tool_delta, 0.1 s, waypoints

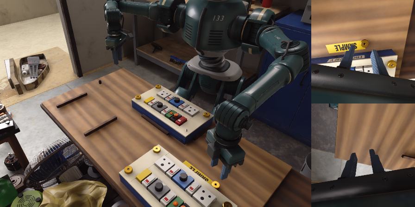R -184 534 1038, 0 100 -1, -32 -1 -95, 31. L 184 582 437, 1 100 0, 38 0 -92, 39. Base. Camera 672, 0 61 79, 100 0 0

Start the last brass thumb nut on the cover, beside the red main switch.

R500500500500500499500 L498504510499500489500 B500500501
